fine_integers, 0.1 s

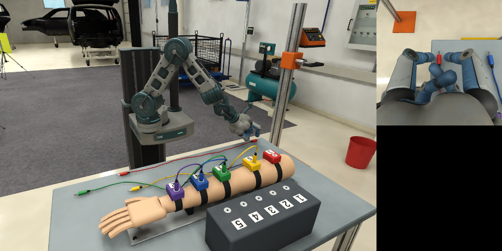R 389 376 40, 1 71 -71, 70 -51 -50, 0, tips 0 -28 157, 29 0 158, 0 -16 129, 24 0 98. Base. Camera 1150 -339 552, -81 40 -42, 44 90 1
38940,37611,3971,-22143,-9029,-3839,0,0,-2830,15724,2858,0,15756,0,-1609,12889,2353,0,9789,0,0,0

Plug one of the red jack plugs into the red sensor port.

39010,37944,3161,-22148,-9030,-3834,0,0,-2832,15721,2862,0,15751,0,-1787,12655,2348,0,9937,5,0,0
